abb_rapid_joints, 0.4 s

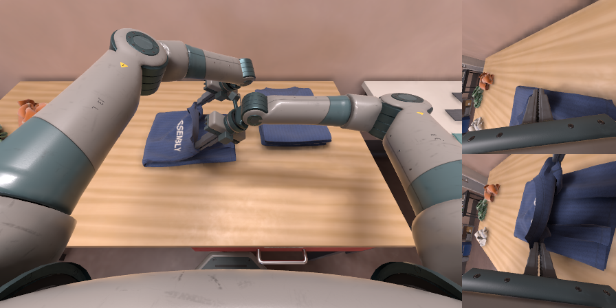R joints 73 26 -91 112 68 -45 84, 535 110 898, 10 67 -73, 10 -74 -66, 5. L joints 91 -3 -123 57 73 -91 73, 774 128 894, 28 66 -70, 26 -75 -61, 3. Torso joints 716. Base. Head 0 55. Camera 129 -1 1430, 57 0 -82, 0 -100 0
T_ROB_R: MoveAbsJ [72.7,25.8,-90.8,111.7,67.9,-45.4,84.2], vmax, fine, tool0;
T_ROB_R: g_MoveTo 4.6;
T_ROB_L: MoveAbsJ [90.9,-2.7,-123.0,57.4,72.7,-91.4,73.0], vmax, fine, tool0;
T_ROB_L: g_MoveTo 2.7;
Set_torso [715.8];
Set_base [0.0,0.0,0.0];
Set_head [-0.1,55.0];

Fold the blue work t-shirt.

T_ROB_R: MoveAbsJ [68.2,31.6,-92.1,110.8,70.4,-36.7,74.9], vmax, fine, tool0;
T_ROB_R: g_MoveTo 6.4;
T_ROB_L: MoveAbsJ [84.5,-10.5,-124.1,44.3,69.3,-92.9,71.3], vmax, fine, tool0;
T_ROB_L: g_MoveTo 0.0;
Set_head [0.1,55.0];
